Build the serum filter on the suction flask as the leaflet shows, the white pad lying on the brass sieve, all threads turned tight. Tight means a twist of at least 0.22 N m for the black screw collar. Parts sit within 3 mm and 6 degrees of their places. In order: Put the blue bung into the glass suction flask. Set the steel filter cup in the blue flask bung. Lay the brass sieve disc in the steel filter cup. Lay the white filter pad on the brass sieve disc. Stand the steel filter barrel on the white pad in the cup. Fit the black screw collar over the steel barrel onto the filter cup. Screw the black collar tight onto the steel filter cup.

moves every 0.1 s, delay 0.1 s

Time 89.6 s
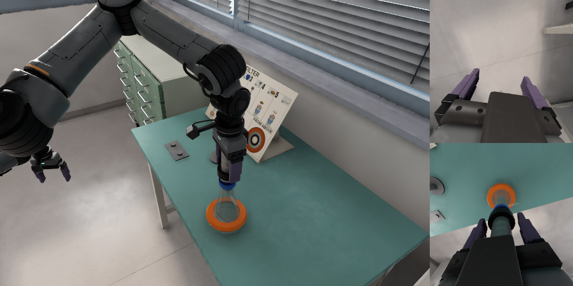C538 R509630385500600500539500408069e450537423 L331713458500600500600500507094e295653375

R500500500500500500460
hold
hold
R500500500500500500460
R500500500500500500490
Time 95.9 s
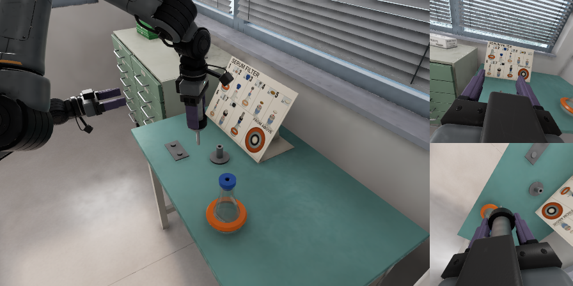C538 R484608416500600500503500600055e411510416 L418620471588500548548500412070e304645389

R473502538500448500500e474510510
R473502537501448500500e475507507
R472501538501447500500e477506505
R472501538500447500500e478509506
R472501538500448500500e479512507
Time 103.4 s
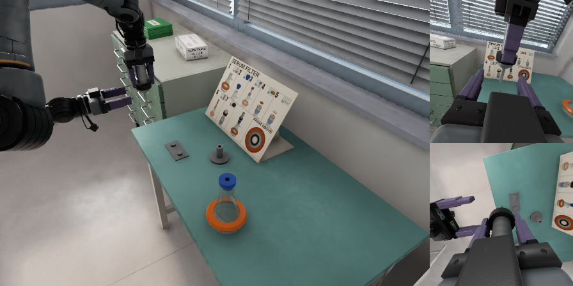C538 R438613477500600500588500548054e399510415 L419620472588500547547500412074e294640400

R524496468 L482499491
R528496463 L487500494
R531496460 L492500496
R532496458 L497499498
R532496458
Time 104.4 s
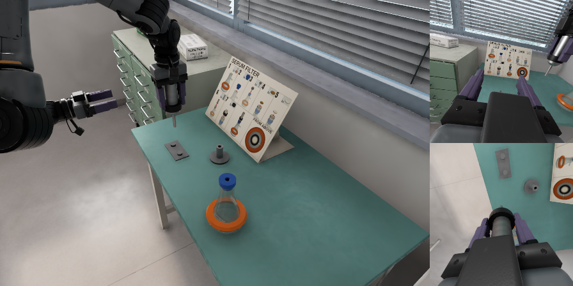C538 R469611436499600501587500548054e406504408 L411620468588500547547500412074e287642397

R532499458
R532500458
R532501458
R531501458
R530501461e528501492
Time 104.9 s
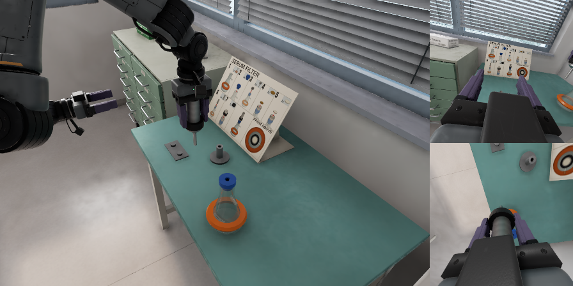C538 R489611410499600501587500548054e422504406 L411620468588500547547500412074e288642397

R528501464e527502490
R525501468e525503491
R521501471e522503492
R519501476e519503493
R516501480e516503494
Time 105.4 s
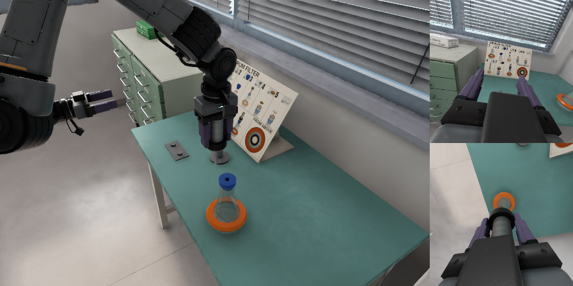C538 R502612393499600501587500548054e434505402 L411620468588500547547500412074e288642397

R513500484e513502494
R510500487
R506500491
hold
hold
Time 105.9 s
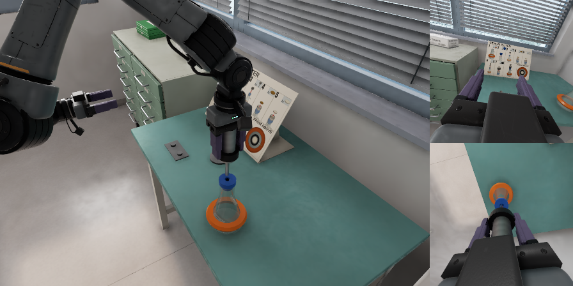C538 R509613384500600500588500548054e441506399 L411620468588500547547500412074e288642397

hold
hold
hold
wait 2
R501503501
R501507501
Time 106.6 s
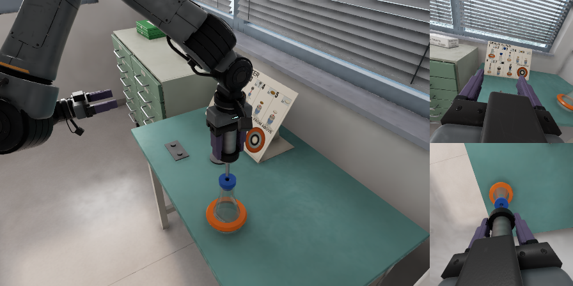C538 R509614385500600500588500548054e442507399 L411620468588500547547500412074e288642397

R500509501
R500509500
R500508500
R500506500
R500503501
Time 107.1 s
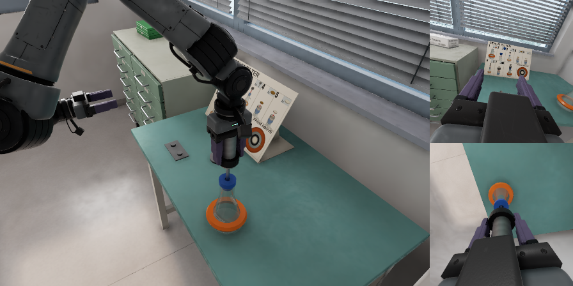C538 R509618385500600500588500548054e444509401 L411620468588500547547500412074e288642397

hold
hold
hold
hold
R500508500
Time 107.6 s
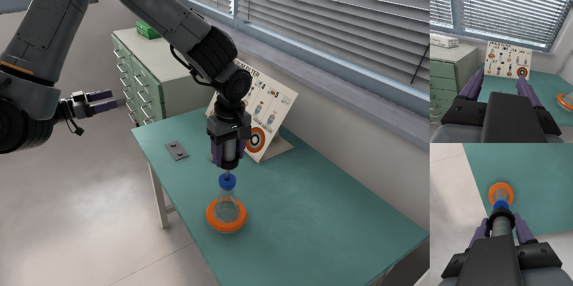C538 R509620385500600500588500548054e444509401 L411620468588500547547500412074e288642397

R500517500
R500519501
R500517501 L500500500
R500513501
R500510501501500500520
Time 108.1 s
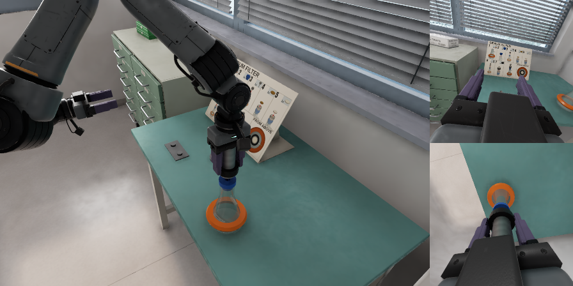C538 R509629385500600500588500548054e449514403 L411620468588500547547500412074e287642397

R500505501
R500501501
hold
R500500500500500500500
hold
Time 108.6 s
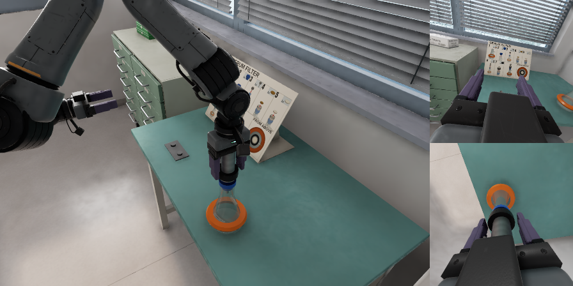C538 R509631385500600501588500548074e450514403 L411620468588500547547500412074e287642397

hold
hold
R500491500
R500480500
R500470500
R500463500
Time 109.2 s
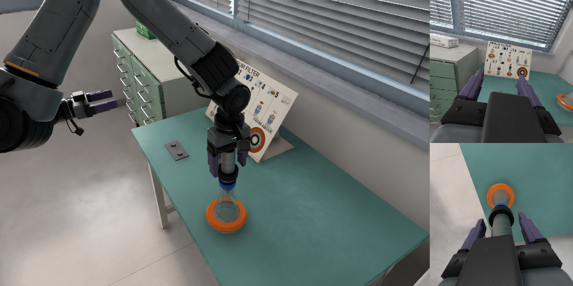C538 R509626385500600500587500548074e448512402 L411620468588500547547500412074e287642397

R500458500
R501457500
R501460500
R500465499e485486487
R500470499e487488487
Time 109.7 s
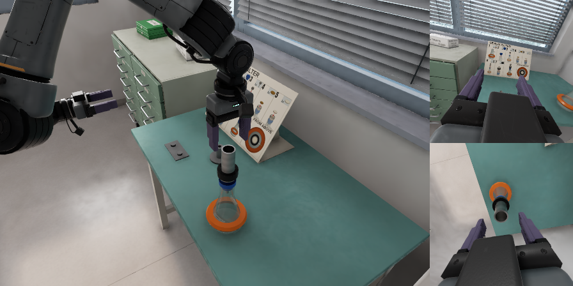C538 R509602385500600500588500548074e435502396 L411620468588500547547500412074e287642397

R500475500
R500481500
R500486500
R500493500
hold
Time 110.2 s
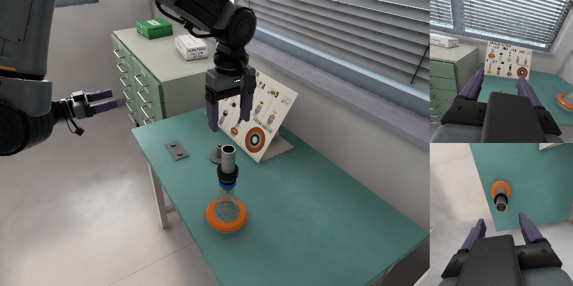C538 R509591385500600500588500548074e432499392 L411620468588500547547500412074e287642397

hold
hold
hold
hold
hold
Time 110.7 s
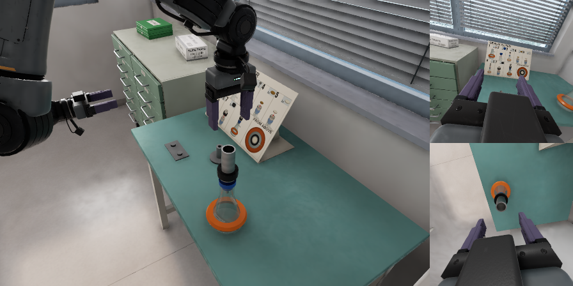C538 R509591385500600500588500548074e432499392 L411620468588500547547500412074e287642397

hold
hold
hold
hold
hold
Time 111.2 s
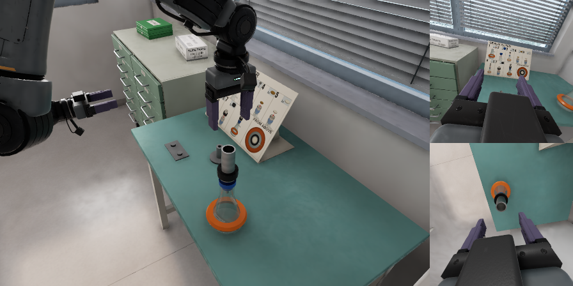C538 R509591385500600500588500548074e432499392 L411620468588500547547500412074e287642397

done
